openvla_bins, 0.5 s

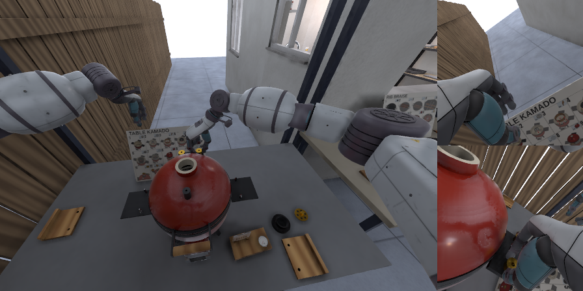R -92 25 680, 0 76 66, -98 12 -14, 9, tips 18 37 153, 25 77 155, 9 56 79. L -387 -126 720, 0 75 66, 18 65 -74, 34, tips 22 -31 153, 34 -85 154, 9 -85 154. Base. Head 12 41. Camera 732, 0 -75 -66

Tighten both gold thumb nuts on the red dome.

128 128 128 128 128 128 28 115 89 146 123 163 146 128 128 128 128 128 128 128 128 128 71 128 128 128 128 128 128 128 128 128 128 128 128 128 128
